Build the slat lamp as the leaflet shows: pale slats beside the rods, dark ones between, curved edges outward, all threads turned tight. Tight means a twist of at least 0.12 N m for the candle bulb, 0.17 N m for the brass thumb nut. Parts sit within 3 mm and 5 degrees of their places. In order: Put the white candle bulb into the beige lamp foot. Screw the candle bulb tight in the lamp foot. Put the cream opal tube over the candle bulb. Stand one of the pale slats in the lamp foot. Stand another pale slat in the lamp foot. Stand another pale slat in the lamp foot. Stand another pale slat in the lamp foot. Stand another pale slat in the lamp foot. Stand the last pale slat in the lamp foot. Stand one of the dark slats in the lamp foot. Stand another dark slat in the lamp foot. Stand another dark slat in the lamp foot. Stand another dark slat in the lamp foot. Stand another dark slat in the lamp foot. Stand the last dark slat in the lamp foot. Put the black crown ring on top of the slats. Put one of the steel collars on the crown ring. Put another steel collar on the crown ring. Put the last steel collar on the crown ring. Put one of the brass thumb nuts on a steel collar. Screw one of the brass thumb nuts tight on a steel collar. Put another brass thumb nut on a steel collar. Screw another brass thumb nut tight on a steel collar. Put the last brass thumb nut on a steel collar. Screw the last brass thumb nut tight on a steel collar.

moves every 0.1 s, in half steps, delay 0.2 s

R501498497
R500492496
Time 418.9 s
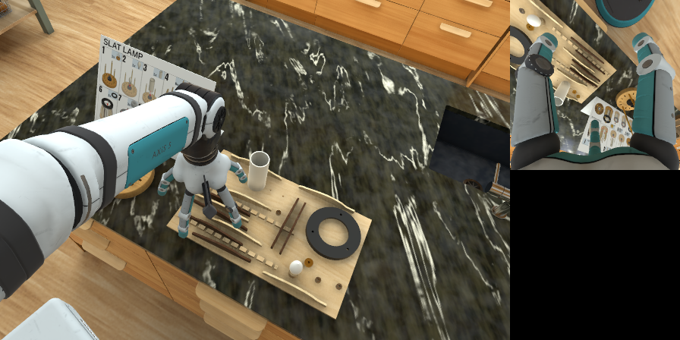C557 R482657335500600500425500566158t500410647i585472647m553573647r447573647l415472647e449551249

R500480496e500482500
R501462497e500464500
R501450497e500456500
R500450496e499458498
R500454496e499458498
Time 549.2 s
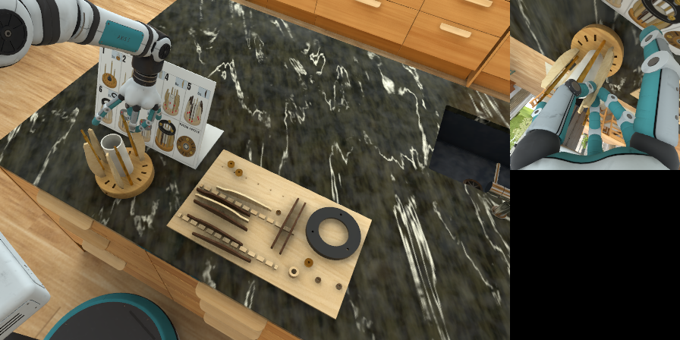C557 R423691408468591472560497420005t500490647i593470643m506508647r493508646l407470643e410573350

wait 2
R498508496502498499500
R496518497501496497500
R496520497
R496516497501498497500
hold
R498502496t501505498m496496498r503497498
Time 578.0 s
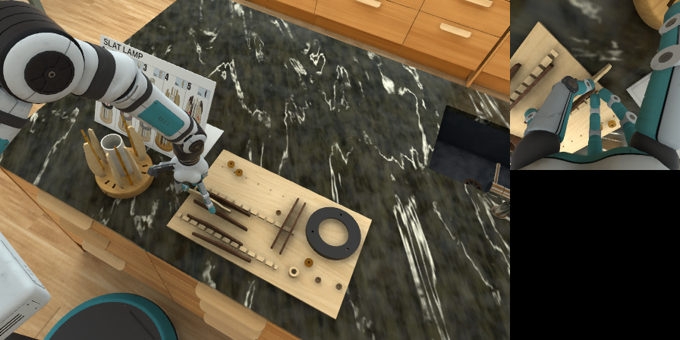C557 R463723382491599506552500585013t500486647i613464629m508512647r491512647l390465632e431575337

hold
R489512501501500502500
R480526505502498504500
R481534507503498505500
R487534504
R494528501
R499520498
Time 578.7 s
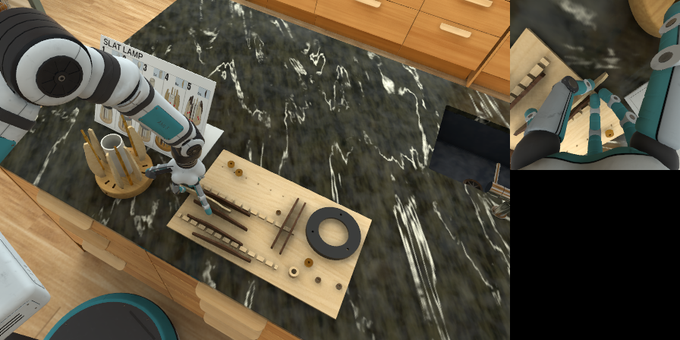C557 R459729383489599507552500586013t500486647i613464629m508512647r491512647l390465632e432578340

R501512497
R500506496
hold
hold
Rt500503500m499498500r502498500
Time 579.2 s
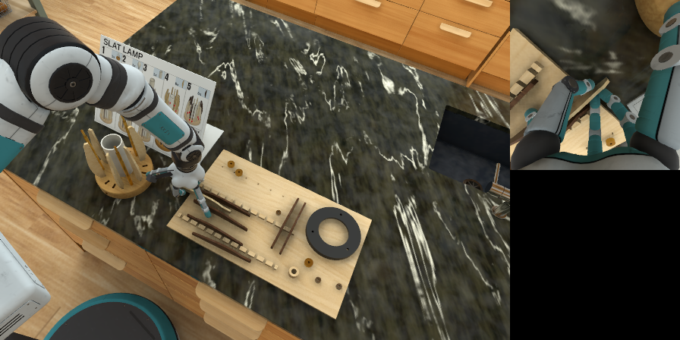C557 R459733383489599507552500586013t500486647i613464629m508512647r491512647l390465632e433582341

Rt500506500m497495500r503495500
hold
Rt500506499m496495499r504495499
Rt500502498m496496499r502497498l497499497
Rt500502498i499500501m498498498l498499498
Ri498501502
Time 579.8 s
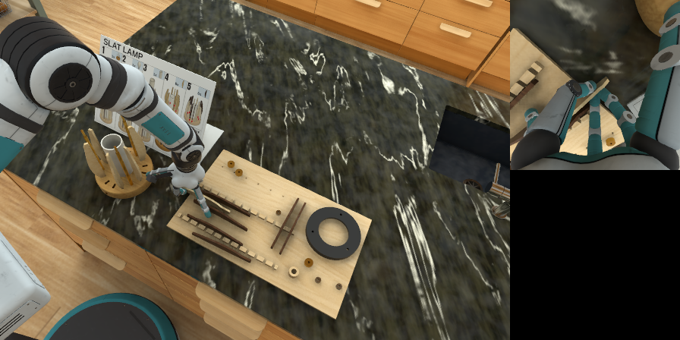C557 R459733383489599507552500586006t500490648i613464629m507509648r493509648l390465632e433582341

R499496498
R499490498498500496500i498501502l498499498
R501480497496500493500
R501470497493500490500
R504458496490500485500
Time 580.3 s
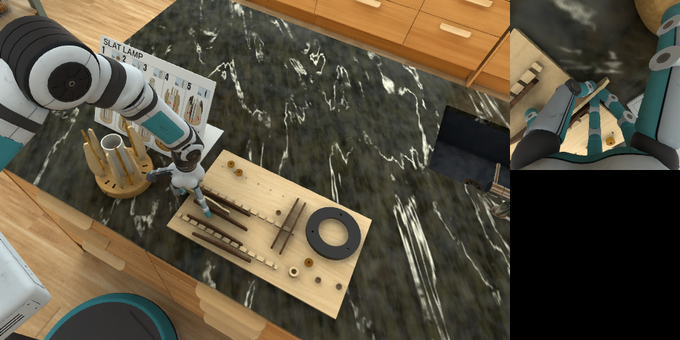C557 R459732383490599506552500586006t500489647i611464631m507508647r493509647l391464632e432580341

R507450492487500479500
R513442491486500476500
R519440488485500474500
R523440484485500474500
R525444483485500474500
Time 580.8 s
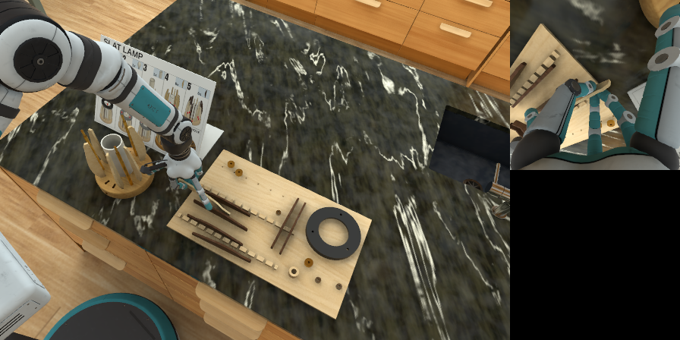C557 R462720382507600496552500586006t500489647i610465632m507508647r493509647l391464632e423570340

R527452482486500476500i499500501l499500499
R527462482487500478500
R523470484489500483500
R516480487492500488500
R508490494
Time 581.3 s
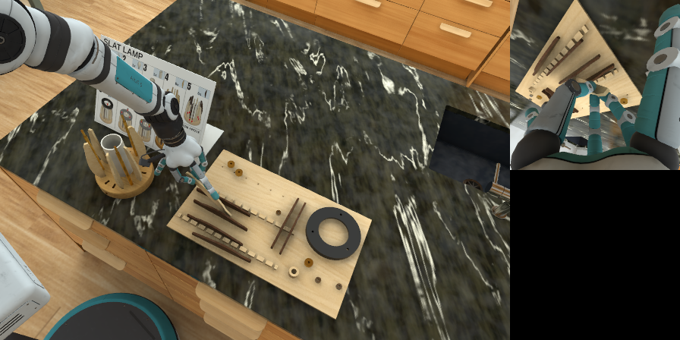C557 R469707377528594483551500586006t500489647i609465632m507508647r493509647l392465633e418565339

R503496496
hold
hold
Rt500506497m496496497r504496497
Rt500507497i497501503m496495497r505495497l501500500
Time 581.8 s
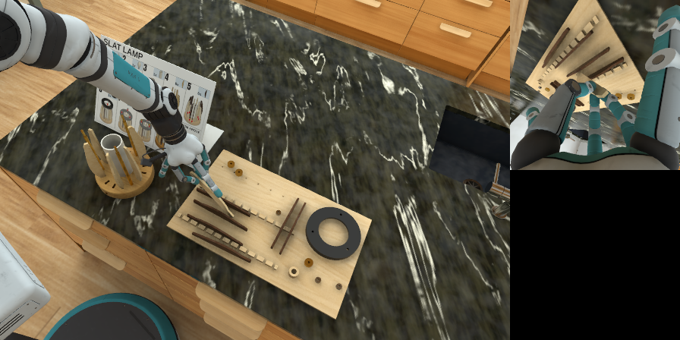C557 R471705376531593481552500586006t500489647i609465633m507508647r493509647l392465634e418565339

Ri495502504l502501502
Ri494502505l503501503
Ri495502504m496495496r504495496l502501501
Ri495501504l502501501
R503492496i497501502l502501502
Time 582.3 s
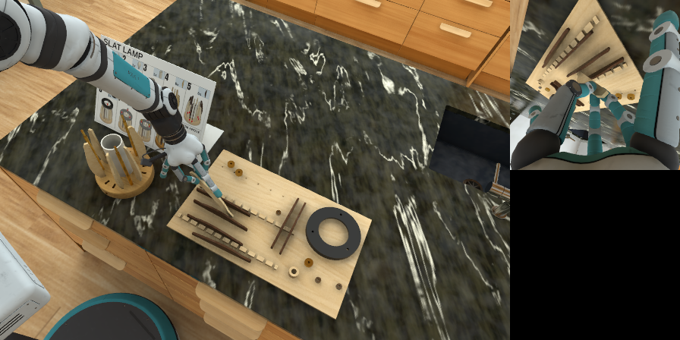C557 R471705376531593481552501586005t500490647i604466637m507508647r493508648l396466637e418565339

R516470487l505502504
R531444478503500501500i500500499
R537436475507500510500l502500501
R533444477512500519500l498499498
R527460482516500528500
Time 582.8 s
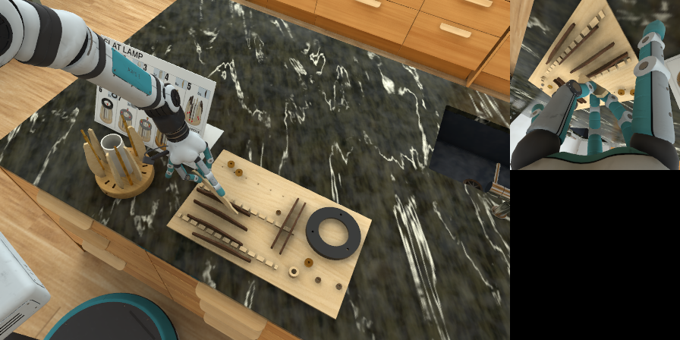C557 R474699374531593481551500586005t500490647i598468641m506508647r493508647l400468640e418561335

R520474486520500535500l501500500
R515480490522500538500l504501502
R513482491522500538500
R513484489523500538500m496496497l505502503
R513484489523500538500
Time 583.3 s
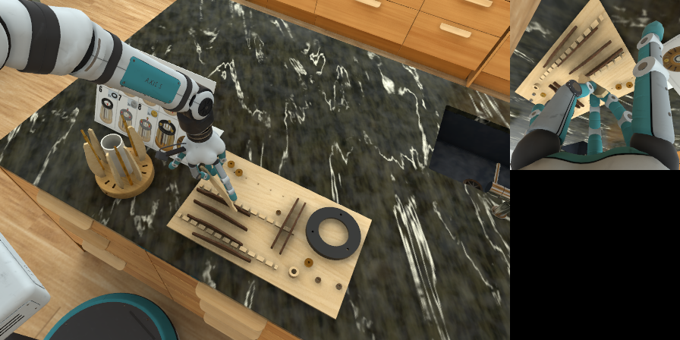C557 R480690371506600496552500586005t500490647i597468642m506508647r493508647l401468640e423556323

R513482489522500536500
R513482489522500536500
R513482489520500530500
R511484490514500524500
R504490496509500513500
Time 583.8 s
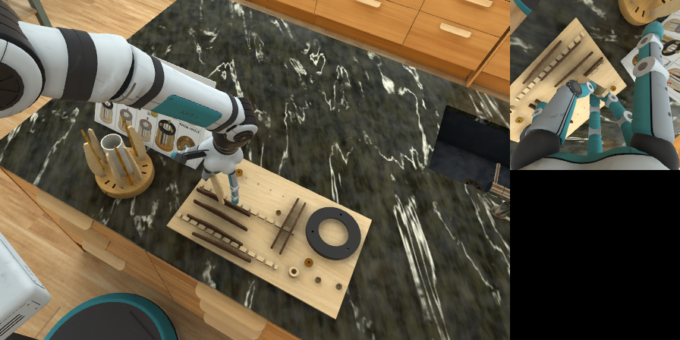C557 R482685369473595517552500586005t500490647i597468642m506508647r493508647l406470643e434560317

R501496497
hold
hold
hold
R499498498
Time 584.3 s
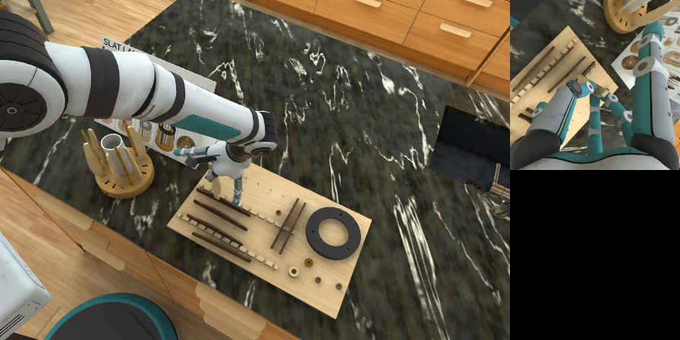C557 R484683369462590524552499586005t500490647i597468642m506508647r493508647l406470643e438563315

B499503500
B498511500
B496522500
R492496502500500500500 B494534500
B492543499
B491550499
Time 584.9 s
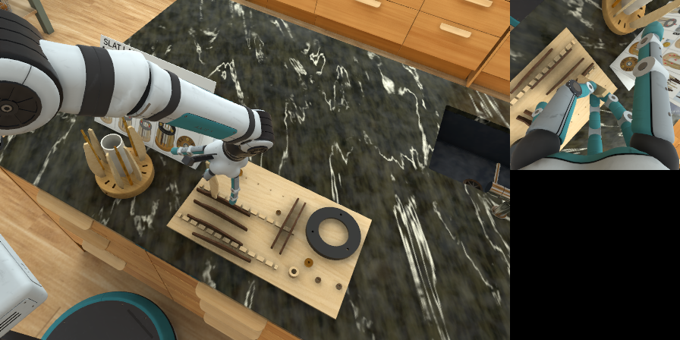C557 R479683371462589524552499585005t500490647i597468642m506508647r493508647l406470643e430563319

B490553500
B490554500
B490552499
B491547499
B493540500
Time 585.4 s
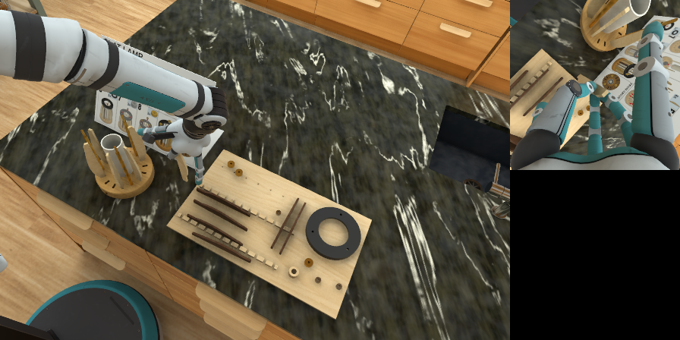C557 R454683386462589524552499585005t500490647i597468642m506508647r493508647l406470643e406563333

B495530500
B497519500
hold
hold
hold
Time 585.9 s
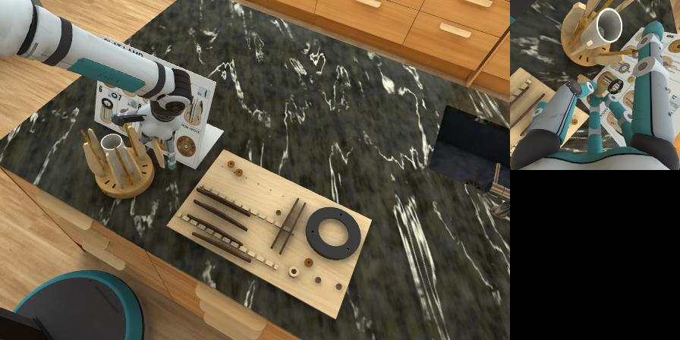C557 R439683395462590524552499585005t500490647i597468642m506508647r493508647l406470643e394563341

hold
hold
R496498500
hold
hold
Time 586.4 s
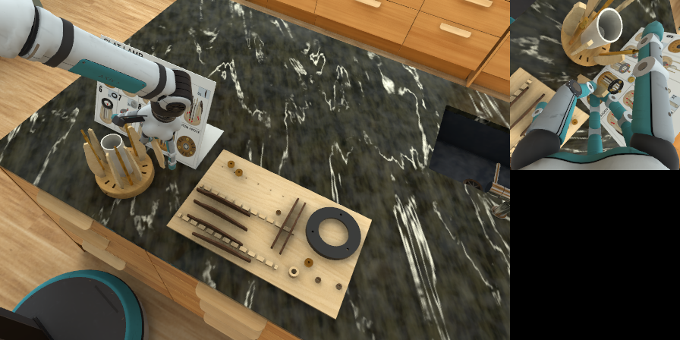C557 R440683395462589524552499585005t500490647i597468642m506508647r493508647l406470643e394563341

hold
hold
Rt500507496m496496498r504495497
hold
hold
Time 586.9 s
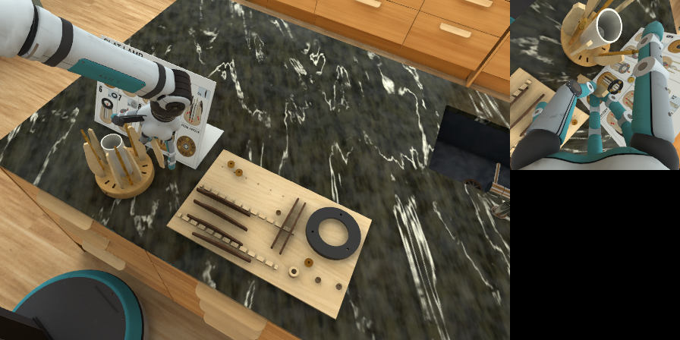C557 R440683395462589524552499585005t500490647i597468642m506508647r493508647l406470643e394563341

hold
R489500528501474497500
R480504559503446496500
R475506575501426497500
R472506574500416496500
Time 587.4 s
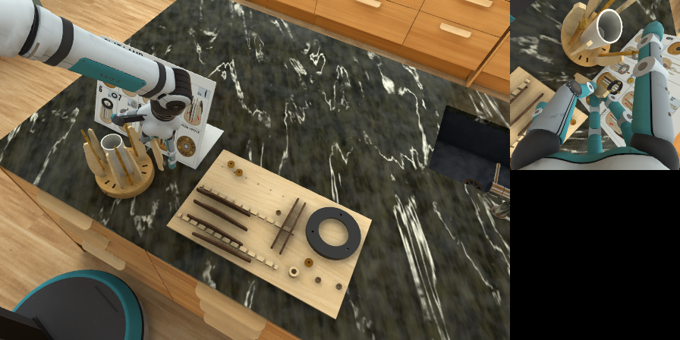C557 R439683398460590519540498591005t500491647i597468642m506509648r493509647l406470643e394566346

R468504565502410495500
R461502556502410495500
R457500548501410493500
R453498544501412493500
R446500539499412494500
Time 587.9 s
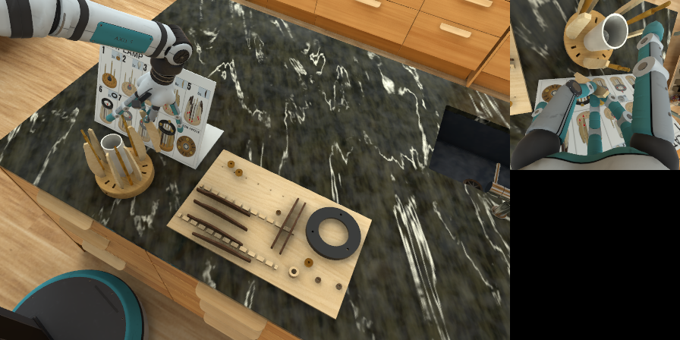C557 R431685416462591487462497593005t500491647i597468642m506509648r493509647l406470643e390577363

R439500535497412495500
R430500526496412497500
R428502512495418498500m496495496r505495496
R448504481494438501500
R473506455492460502500
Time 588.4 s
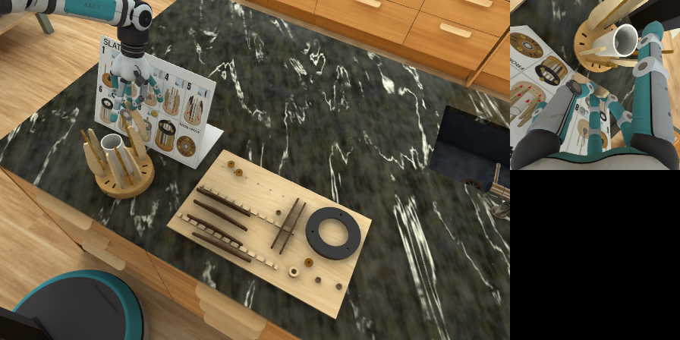C557 R415686425488592463406501535005t500491647i597468642m506509648r493509647l406470643e375575373

R493508450493482504500
R497506459493496504500
R499502476495500503500
hold
hold
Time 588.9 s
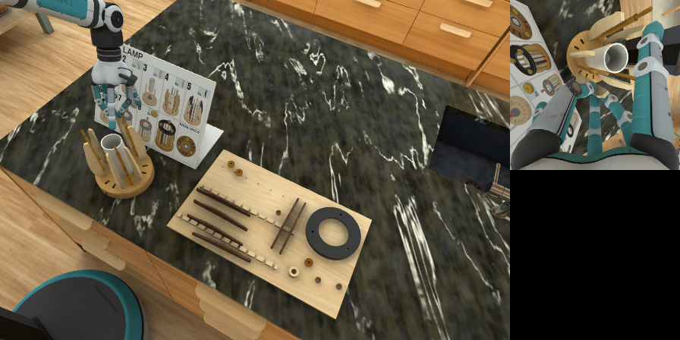C557 R410688416496589455400500509005t500491647i597468642m506508647r493509647l406470643e372571372

hold
hold
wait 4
R500500491
R498500487
R499500489
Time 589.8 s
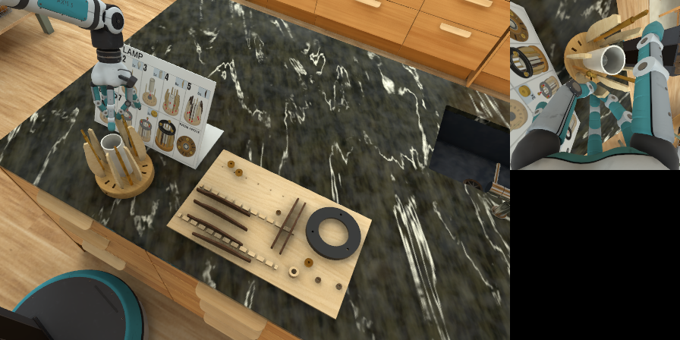C557 R410687416496589454400500509005t500491647i597468642m506508647r493509647l406470643e372571372

hold
R501502497
R501504497
R501504497t500505497m496495497
R500504496
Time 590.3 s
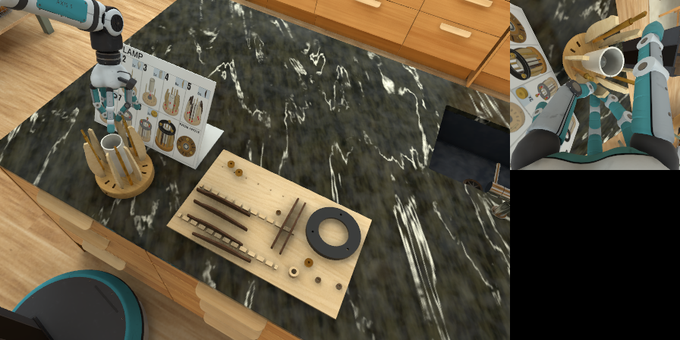C557 R409688414496589454400500510005t500491647i597468642m506508647r493509647l406470643e372571372

R500506496
R500508496
hold
R499500498
hold
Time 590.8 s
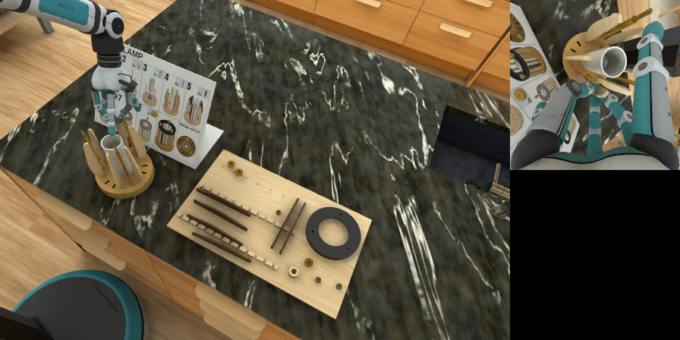C557 R409690414496589454400500510005t500490647i597468642m506508647r493509647l406470643e372572372

hold
hold
hold
hold
R501508497501498502500
R504518498499498503500
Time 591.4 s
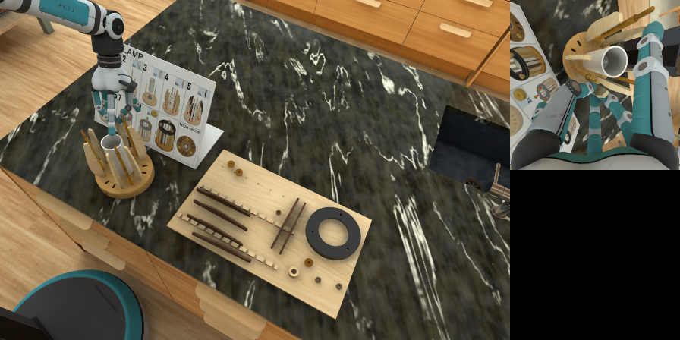C557 R409691414496589454400500509005t500490647i597468642m506508647r493509647l406470643e372572372

R504520500496498502500
R502516499498498501500
R501508497
Rt500504498i504499497m497496498r503496498
R501498497t500501499i501500499m499499499r501499499
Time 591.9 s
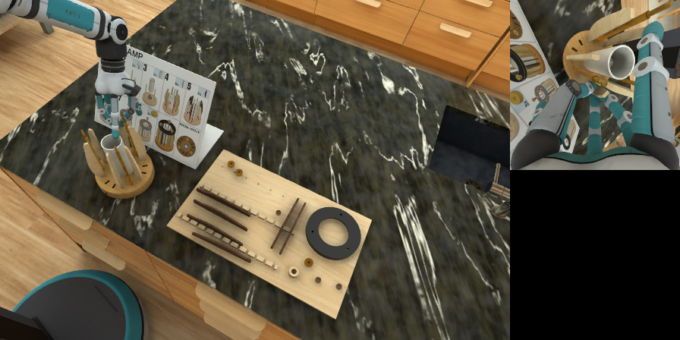C557 R410695415495588453400499508005t500490647i597468642m506508647r493509647l406470643e373576374

Rt500499500i501500500m500501500r500501500
Rr500501500
Rt500499500m501501500r500501500
Rr499501500
Rt500498500m501502500l499500499
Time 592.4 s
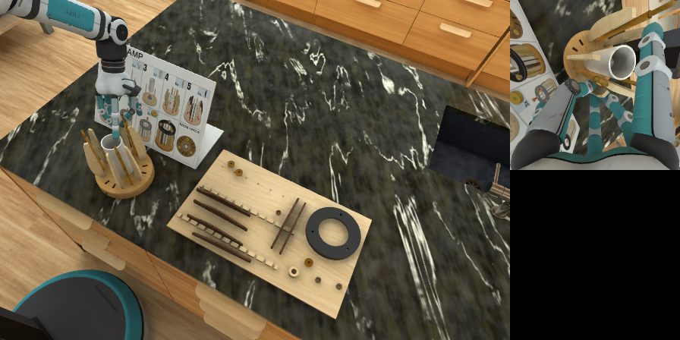C557 R410695415495588453400499508008t500488647i597469642m507510648r493510647l406470643e374576374

hold
Ri506498496l492497495
Ri510497493m500500499r500500499l489496493
Ri508497494l488496492
Ri506498495l489496492
Rl492497493
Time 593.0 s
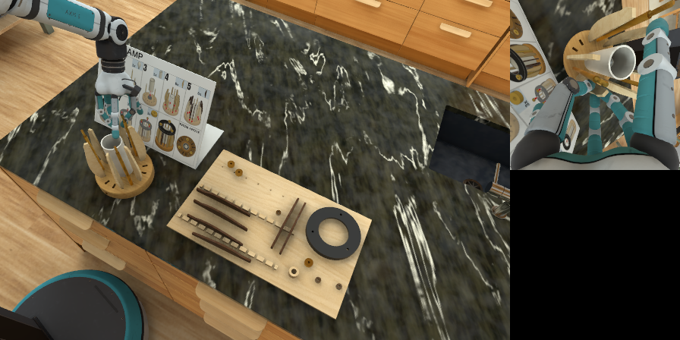C557 R410695415495588453400499508011t500487647i604466637m508511647r492510647l398467638e374576374

Ri504499497l494498495
Ri504499497
R499492498t500499499m501501500r500501500
R503466510504506498500i504498496
R508434521507516496500
